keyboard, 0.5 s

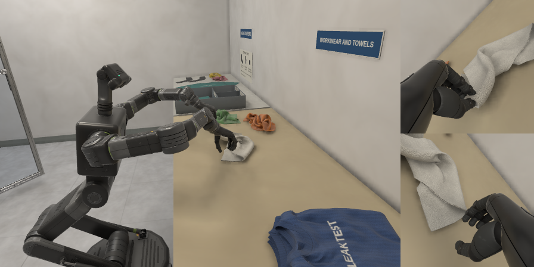R 85 567 1189, 4 100 2, 90 -5 43, 36, tips 14 21 124, 21 72 125, 4 72 125, -12 73 121, -28 75 109. L 30 535 1471, 17 98 -3, -98 17 14, 0, tips 14 -38 124, 22 -52 126, 4 -48 125, -12 -47 122, -27 -49 109. Base. Camera 1458, -2 37 93, 100 6 0

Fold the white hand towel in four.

R> d5 f29 w51 q3 j1
